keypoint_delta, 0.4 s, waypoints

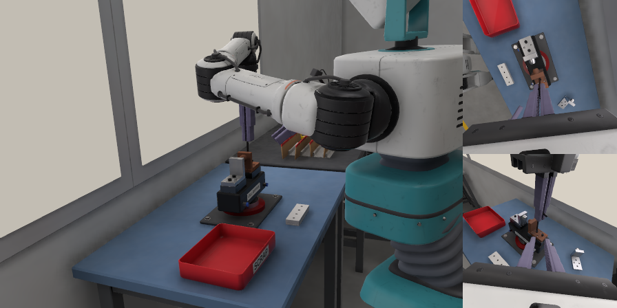R 121 305 1219, -80 57 -16, -19 0 98, 24. L 32 289 1192, -1 100 0, -82 0 57, 4. Base. Camera 1355, -2 27 96, 100 6 0

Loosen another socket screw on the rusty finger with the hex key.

R500500500 L502499495519500508480500497 B500500500
